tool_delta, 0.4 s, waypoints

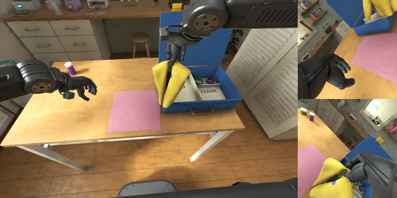R 79 253 353, 0 100 -6, -18 6 98, 0, tips 15 39 102, 18 51 106, 3 46 105, -10 41 102, -23 43 92. L -243 398 331, 0 100 0, -43 0 -90, 23, tips 12 -22 104, 17 -57 105, 3 -57 105, -10 -57 102, -24 -59 92. Base. Camera 541, 0 79 62, 100 0 0

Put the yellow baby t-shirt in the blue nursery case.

R438438524497500497500t501517491i498482493m500494497r500500500l500500500 L500500500500500500499t500500500m500500500l500501500 B500500500
